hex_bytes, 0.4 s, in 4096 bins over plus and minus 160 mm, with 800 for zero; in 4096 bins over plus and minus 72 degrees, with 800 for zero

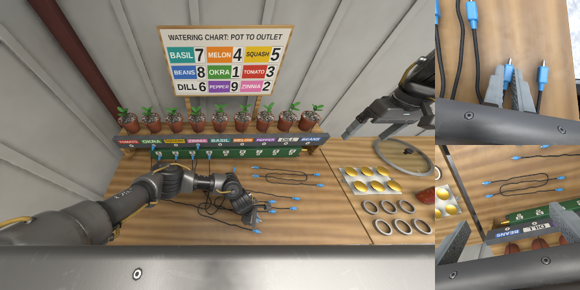R 465 340 304, 0 100 0, -100 0 0, 110. L 187 764 149, 46 88 -15, -31 0 -95, 12. Base. Head 0 52. Camera 781, 0 79 62, 100 0 0

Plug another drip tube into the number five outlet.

8008008008008008000009087E55EC8108017E7FFF800800800800800
